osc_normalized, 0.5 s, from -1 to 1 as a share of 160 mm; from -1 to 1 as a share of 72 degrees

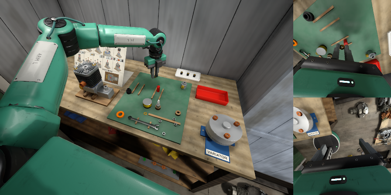R 397 -424 253, 0 0 -100, 0 -100 0, 110. L 678 199 132, 0 0 -100, 77 -63 0, 17. Base. Head 22 46. Camera 129 28 548, 64 26 -73, 37 -93 0

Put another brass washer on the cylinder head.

[0.000, 0.002, 0.001, 0.000, 0.000, 0.000, -1.00, -0.205, 0.623, 0.293, 0.000, 0.000, 0.000, 0.82, 0.000, 0.000, 0.000, 0.000, 0.000]
